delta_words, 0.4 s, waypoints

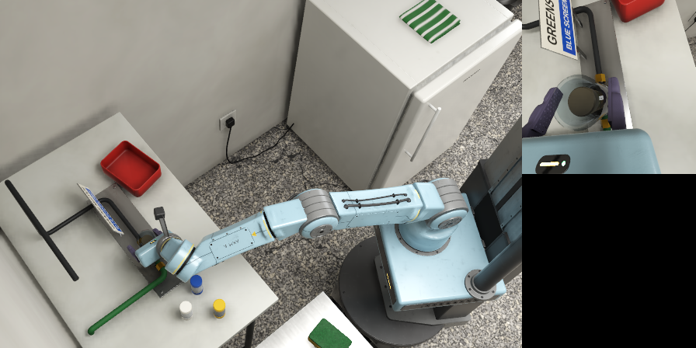R -206 1474 631, -49 62 62, 78 0 62, 68. Base. Camera 1583, 4 87 49, 100 -5 0

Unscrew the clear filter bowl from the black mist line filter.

R down 1 near 2 cw 4 close 39
